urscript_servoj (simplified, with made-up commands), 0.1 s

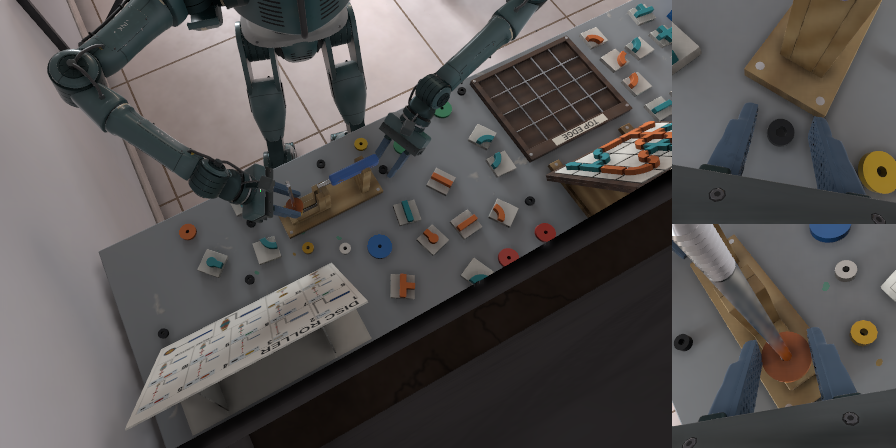R joints 100 47 -114 95 -46 40 -56, 511 -104 86, 12 69 -71, 99 -17 0, 38. L joints 79 63 -103 123 -118 29 15, 433 128 22, 40 -59 -70, -82 -57 1, 43. Torso joints 295. Base. Camera 897 -70 981, -34 5 -94, 21 98 -2
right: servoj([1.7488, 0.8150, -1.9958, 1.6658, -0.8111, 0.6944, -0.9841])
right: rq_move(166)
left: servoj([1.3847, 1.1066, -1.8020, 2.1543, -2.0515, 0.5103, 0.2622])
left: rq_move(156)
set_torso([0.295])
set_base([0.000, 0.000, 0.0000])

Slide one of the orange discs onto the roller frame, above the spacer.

right: servoj([1.7354, 0.8140, -2.0030, 1.6639, -0.8111, 0.6803, -0.9968])
right: rq_move(189)
left: servoj([1.3741, 1.1030, -1.8031, 2.1480, -2.0634, 0.5038, 0.2651])
left: rq_move(174)
